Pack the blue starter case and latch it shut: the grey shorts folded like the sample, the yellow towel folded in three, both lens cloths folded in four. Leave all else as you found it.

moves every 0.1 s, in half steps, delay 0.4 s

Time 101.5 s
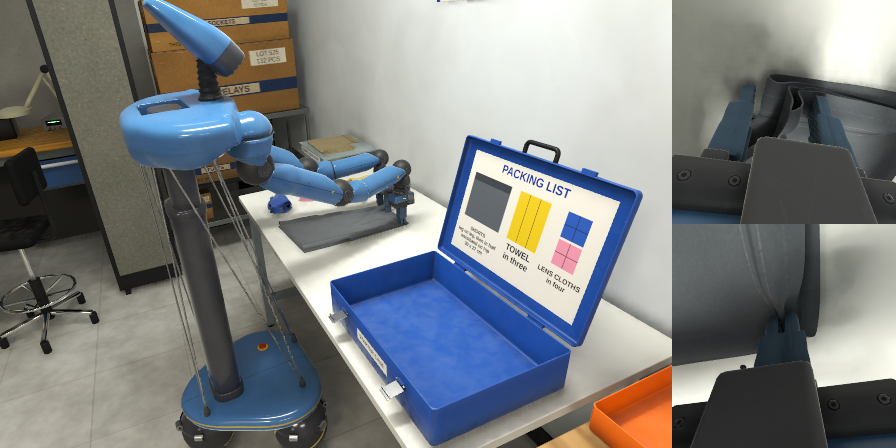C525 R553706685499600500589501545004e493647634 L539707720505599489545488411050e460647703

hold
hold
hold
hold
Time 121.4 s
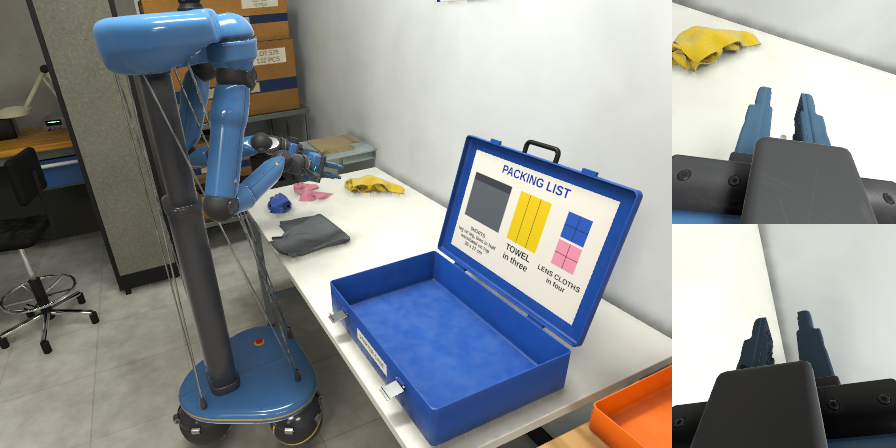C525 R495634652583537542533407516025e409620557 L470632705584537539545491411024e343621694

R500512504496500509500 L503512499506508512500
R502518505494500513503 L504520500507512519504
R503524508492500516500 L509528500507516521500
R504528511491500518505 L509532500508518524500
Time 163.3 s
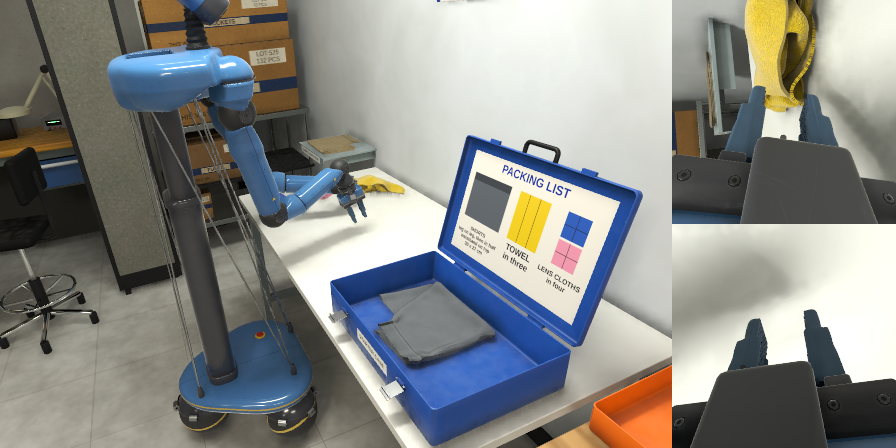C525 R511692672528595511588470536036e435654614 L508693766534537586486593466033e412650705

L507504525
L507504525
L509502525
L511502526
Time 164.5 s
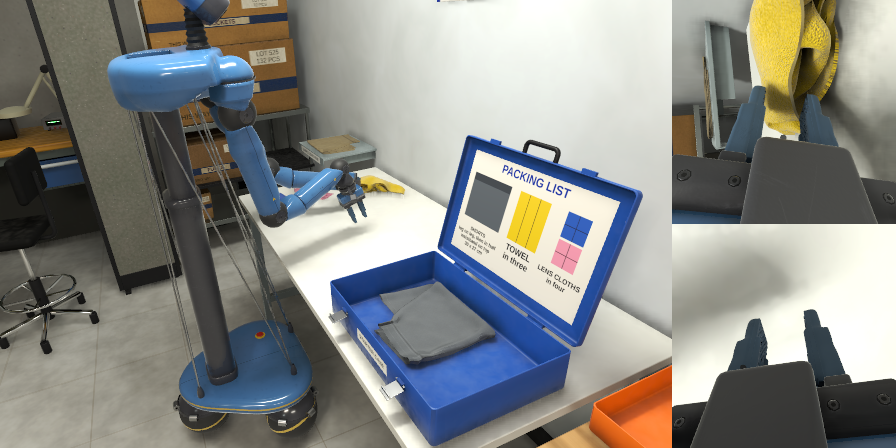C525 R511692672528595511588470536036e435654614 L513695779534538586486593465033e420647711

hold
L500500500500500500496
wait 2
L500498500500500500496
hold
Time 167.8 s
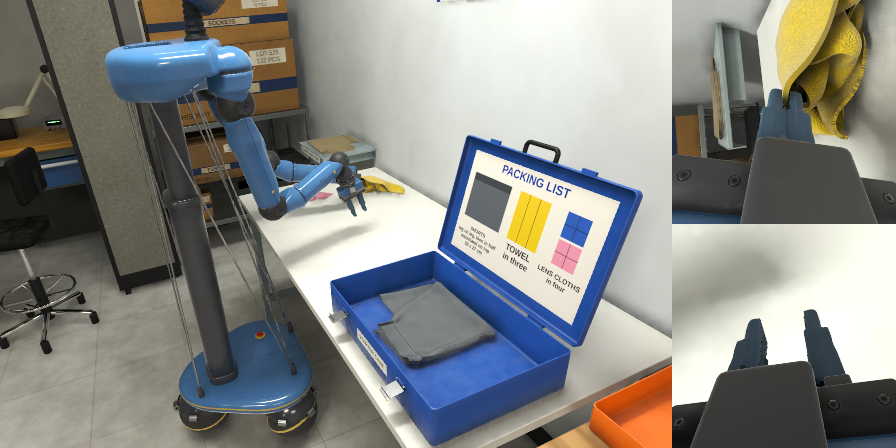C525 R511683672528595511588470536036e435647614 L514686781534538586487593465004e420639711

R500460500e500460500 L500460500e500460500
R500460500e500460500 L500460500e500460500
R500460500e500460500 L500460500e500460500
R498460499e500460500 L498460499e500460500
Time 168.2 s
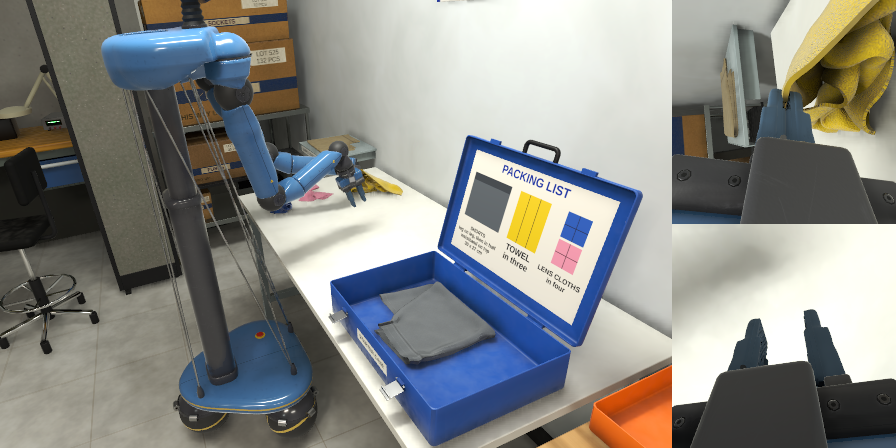C525 R511673672528595511588470536036e436636614 L514676781534538586486593465004e420628711

R498462499e498460499 L498460499e500460500
R500468500e498460499 L500468500e502458501
R500480500e498468499 L500480500e506466502
R500492500
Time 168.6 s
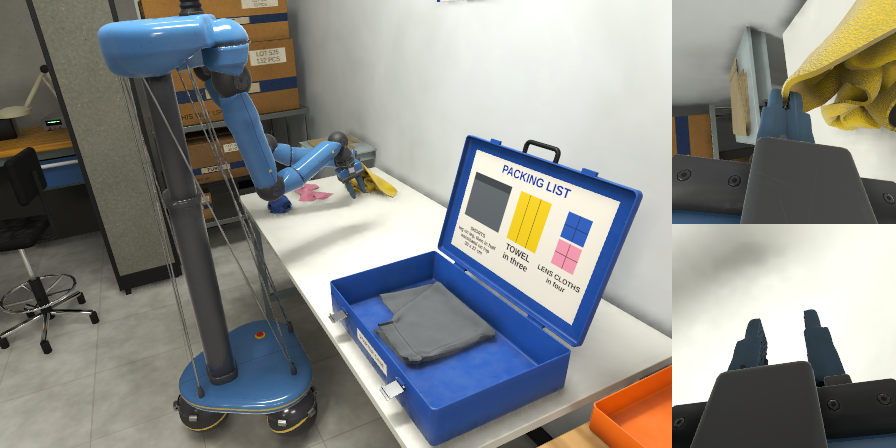C525 R511664672528595511588470536036e436627614 L514667781534538586486593465004e420619711

hold
hold
hold
hold
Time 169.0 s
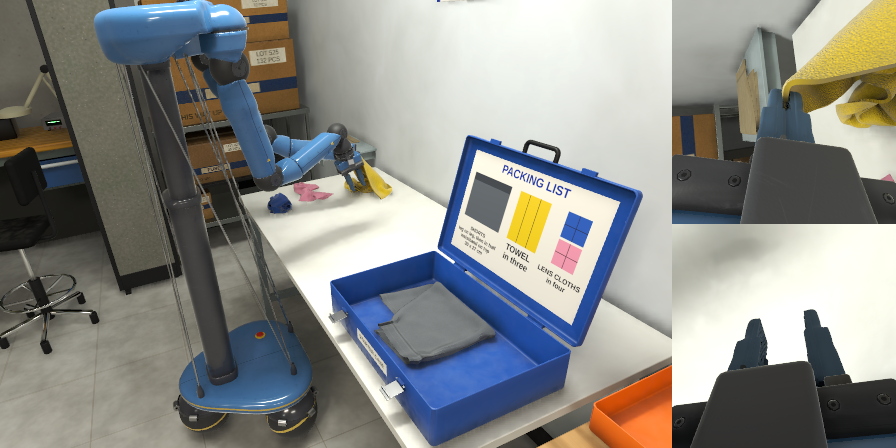C525 R511658672528595511588470536036e435620614 L514661781534538586487593465004e421612712

hold
R499498497502500501500 L498492495500502500500
R500498494504500501500 L497484490500504500500
R503496488508500501500 L497472481502508501500
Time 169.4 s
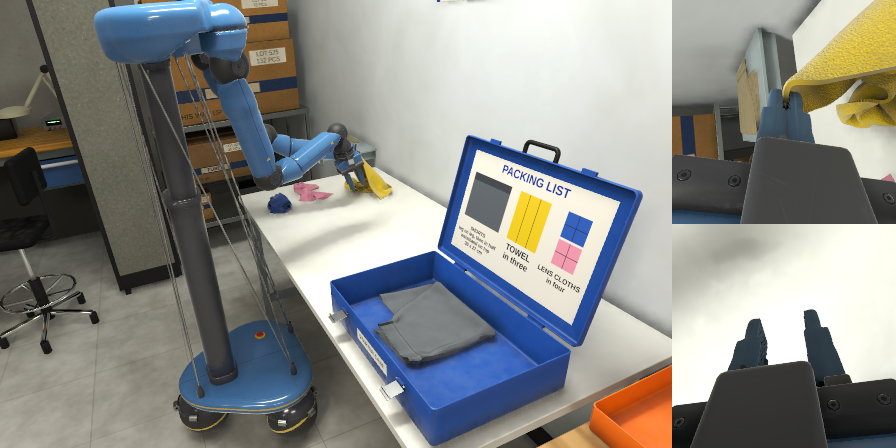C525 R511658672528595511588470536036e435621614 L514661781534538586486593465004e421612712

R502496484512502503504 L496460473502512501500
R502494479516502504500 L494450467500514500500
R505494478517502505507 L493444463500516500500
R505494478517502505500 L494442461500518500500
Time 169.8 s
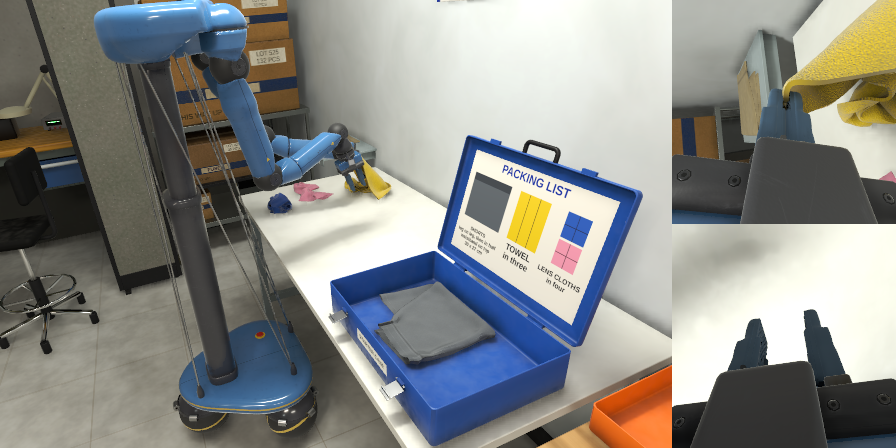C525 R511658671527595513588470535036e435621614 L513659779536538585486593465004e419613711

R505494478517502505500 L494444461503518499500
R506492481517502505500 L494446461503516499500
R506494481517500505504 L494446461500516500500
R504494480517502505500 L495444459500516500500
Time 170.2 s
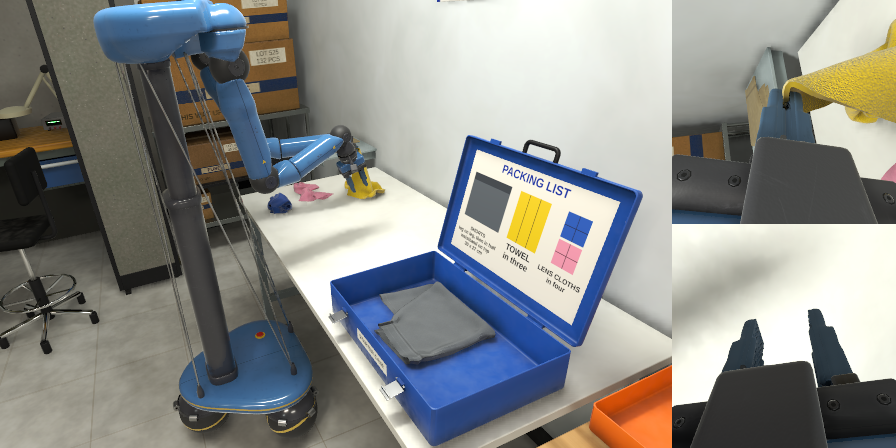C525 R512657666524594526590469530043e432621609 L512646770547538580481592467004e406618707

R503492482517502505503 L495444459502518501500
R505492483517502505500 L493444458502518501500
R505492483517502505500 L493444458500516500500
R504494484517500505500 L495446459501516498500
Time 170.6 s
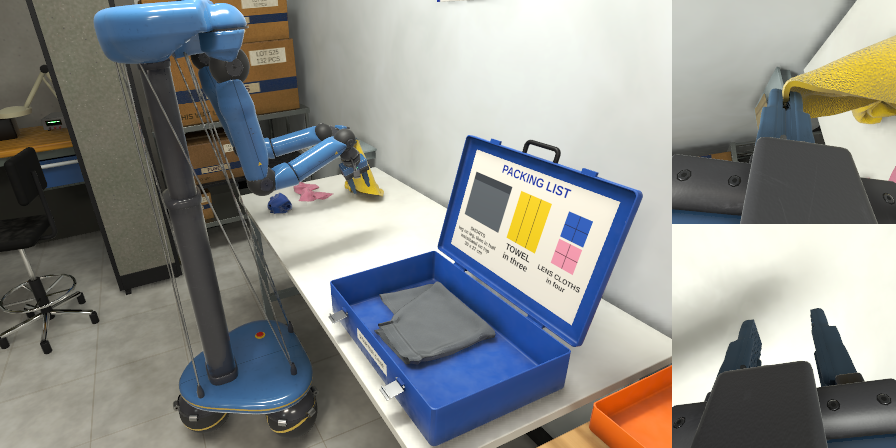C525 R513655662521590538592469524047e430622606 L511634761557538573477593470004e399620705

R506494485517500505500 L495446459501518498500
R506492485515500506500 L494446457501516498500
R504492484515500506500 L494444457503516497500
R503492486515500506500 L494446457503516499500
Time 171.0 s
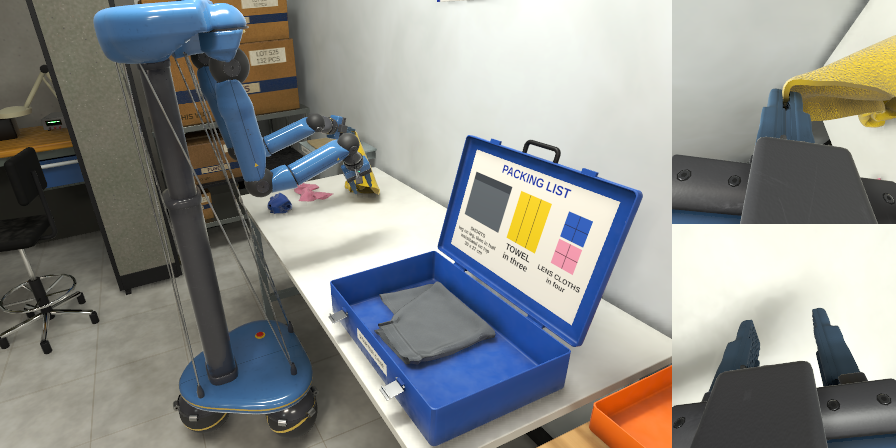C525 R514654658518586548593469519050e430622605 L510623753565537566474593473004e395621704

R503492486516500504500 L494446457501518498500
R506490485516500504500 L494446457501518496500
R506492485515500506500 L494446457501516496500
R505492487517500507500 L493446454501516498500
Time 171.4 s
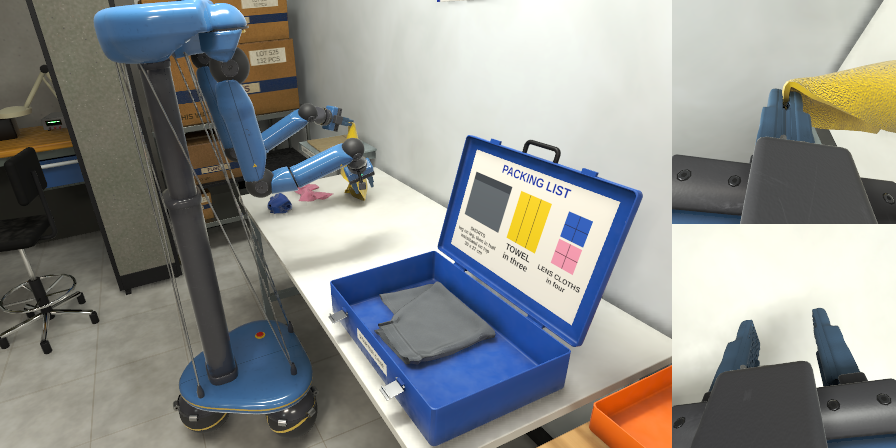C525 R515652655514579560595472516050e430622604 L508610742574536557472593478004e392622702

R504490489517500507500 L493446452503518499500
R504490489515500506500 L495448455503518497500
R503490488516500504500 L494448457501516496500
R502492490514500503500 L493452458501514498500
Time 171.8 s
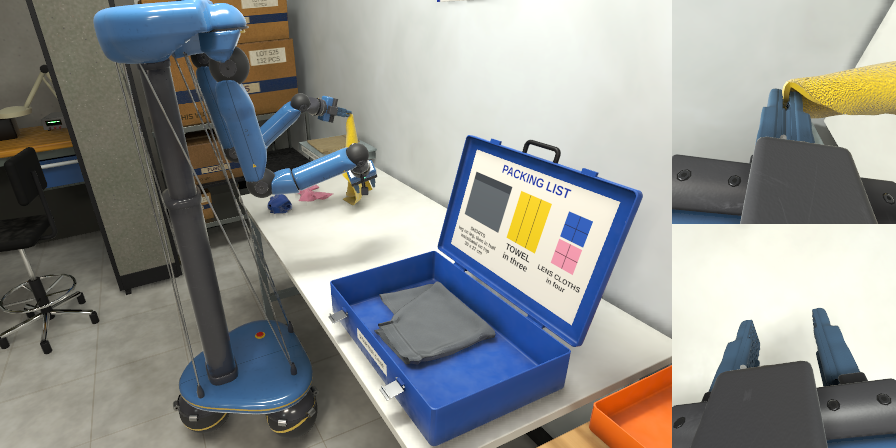C525 R517650652511572569596474512050e432622603 L507598732582534547471594482004e392622702

R501492492511500504500 L495460464501514498500
R502494494507500503500 L497472475501510498500
R501496496506500502500 L497482486
L498492495502502501500
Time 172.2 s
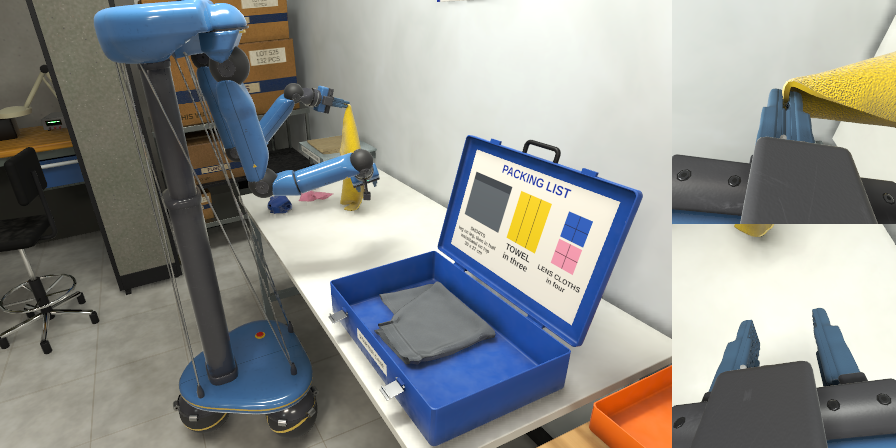C525 R517648649508563577597476509050e433622602 L505587722587532537471595487004e394621701

hold
L500498500
hold
hold
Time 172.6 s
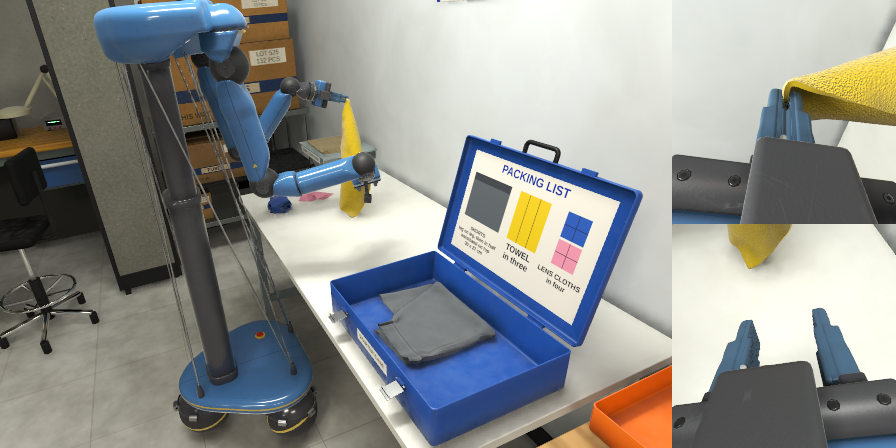C525 R518648648507560580597478508050e434622602 L505583718589531533471595489004e396621701

hold
hold
hold
hold
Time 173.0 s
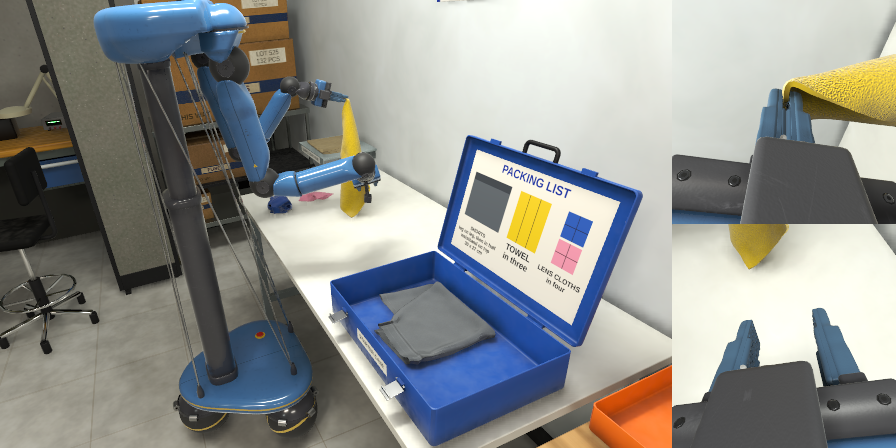C525 R518648648507560580597478508050e434622602 L505583718589531533471595489004e396621701

hold
hold
hold
hold
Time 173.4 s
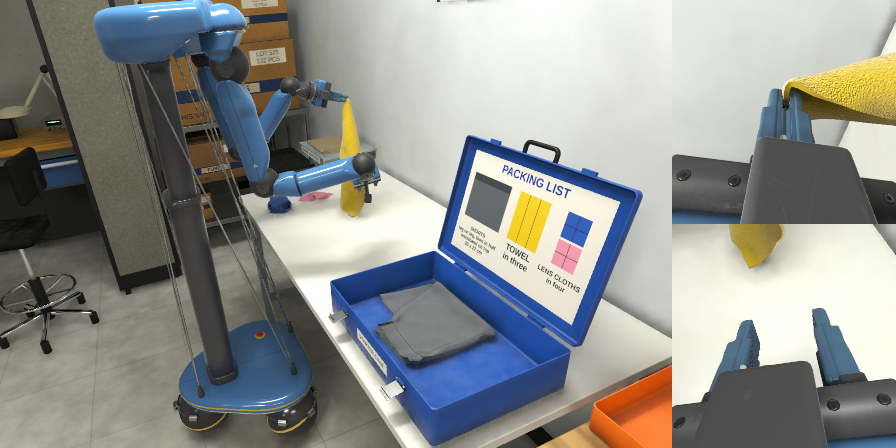C525 R518648648507560580597478508050e434622602 L505583718589531533471595489004e396621701

hold
hold
hold
hold
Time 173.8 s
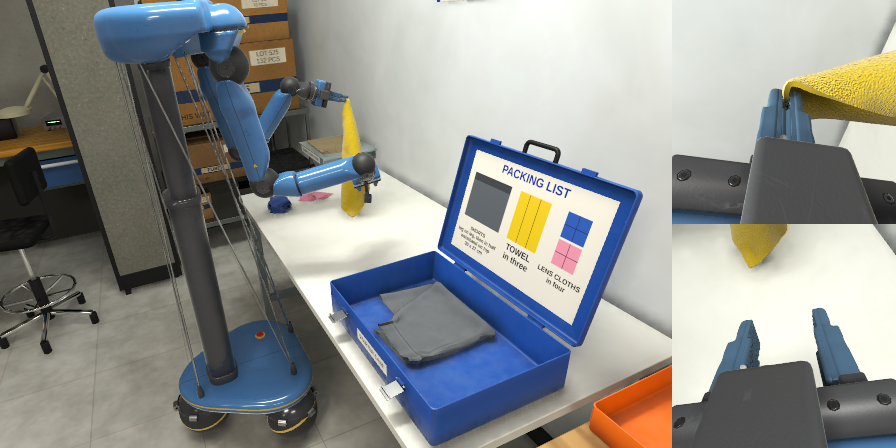C525 R518648648507560580597478508050e434622602 L505583718589531533471595489004e396621701

hold
hold
hold
hold
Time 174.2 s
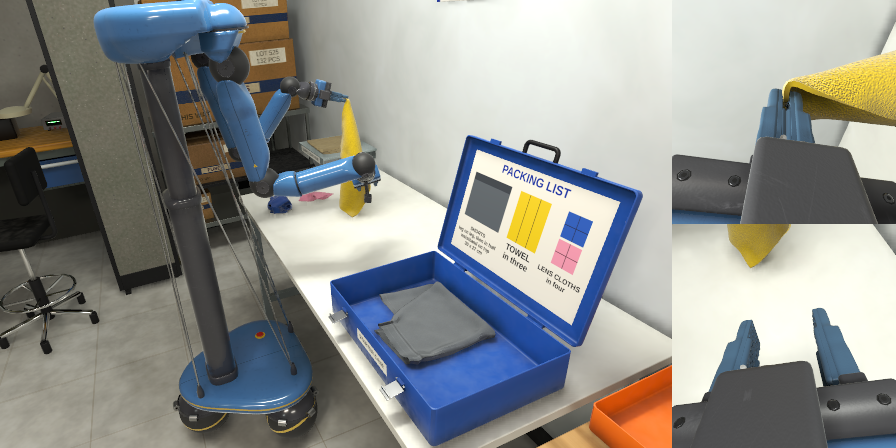C525 R518648648507560580597478508050e434622602 L505583718589531533471595489004e396621701

hold
hold
hold
hold
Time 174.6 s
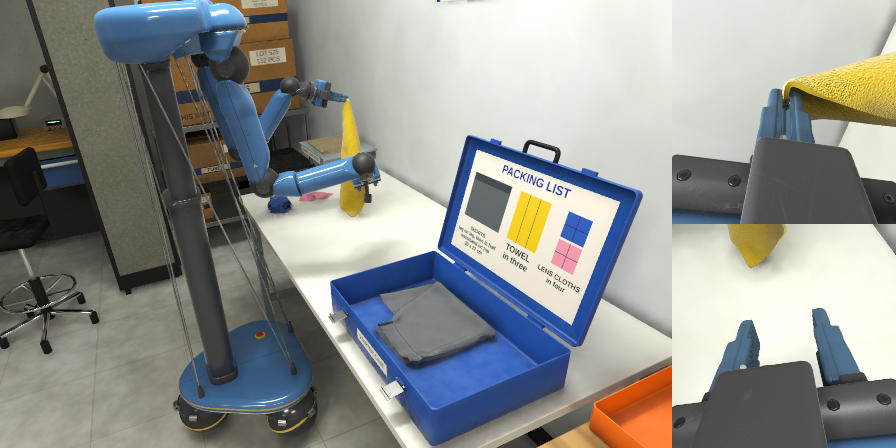C525 R518648648507560580597478508050e434622602 L505583718589531533471595489004e396621701

hold
hold
hold
hold
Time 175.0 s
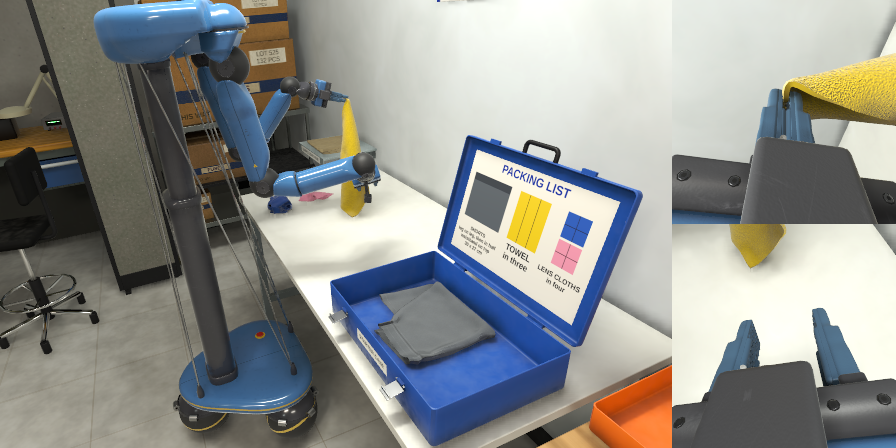C525 R518648648507560580597478508050e434622602 L505583718589531533471595489004e396621701

hold
hold
hold
hold
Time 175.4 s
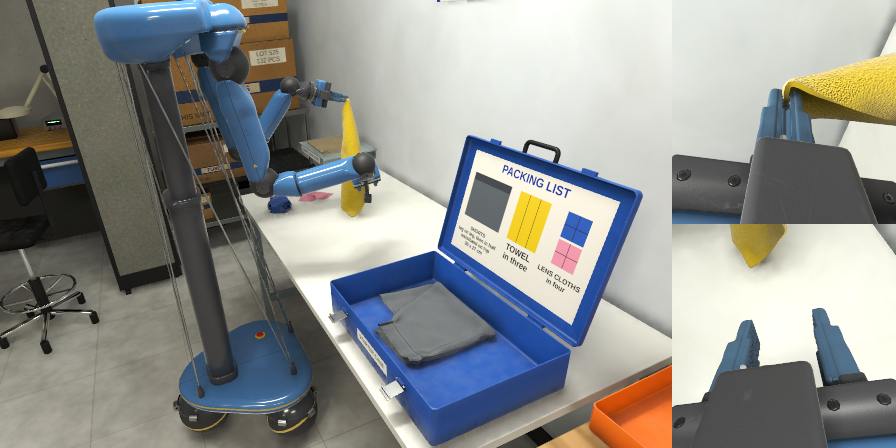C525 R518648648507560580597478508050e434622602 L505583718589531533471595489004e396621701

hold
hold
hold
hold
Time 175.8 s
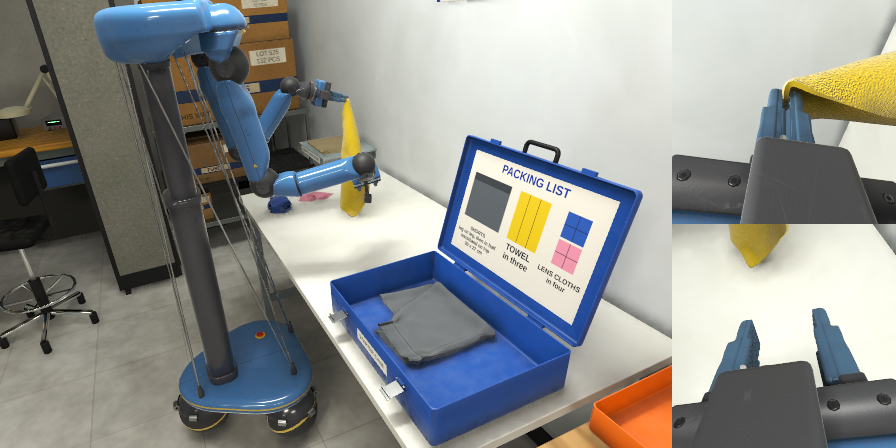C525 R518648648507560580597478508050e434622602 L505583718589531533471595489004e396621701

hold
hold
hold
hold
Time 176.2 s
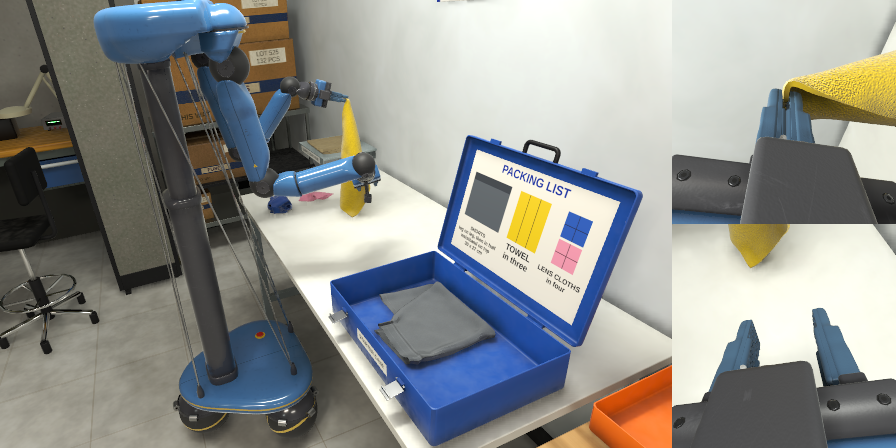C525 R518648648507560580597478508050e434622602 L505583718589531533471595489004e396621701

hold
hold
hold
hold
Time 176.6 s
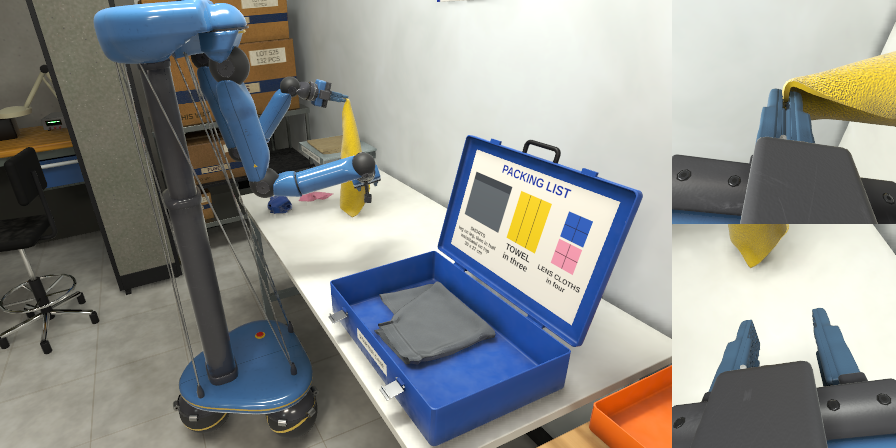C525 R518648648507560580597478508050e434622602 L505583718589531533471595489004e396621701

hold
hold
hold
hold
